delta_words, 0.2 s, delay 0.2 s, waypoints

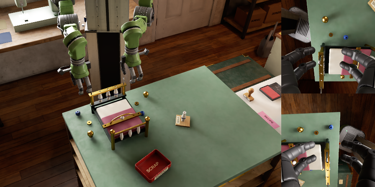R -241 936 1015, 0 100 -1, -46 0 89, 56, tips 18 -36 136, 18 37 136, -18 37 136, -18 -37 136. L -13 933 1100, 1 100 -1, 46 -2 -89, 56, tips 18 36 136, 18 -36 136, -18 -36 136, -18 36 136. Base. Camera 1117, 2 69 73, 100 -3 0

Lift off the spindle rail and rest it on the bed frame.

R right 18 up 2 away 4 tipaway 0 open 1t500500500i500500500m500501500r500499500 L left 18 away 18 tipaway 1 tipleft 1 open 1t500500501i500500500m500500500r500500500 B500501500
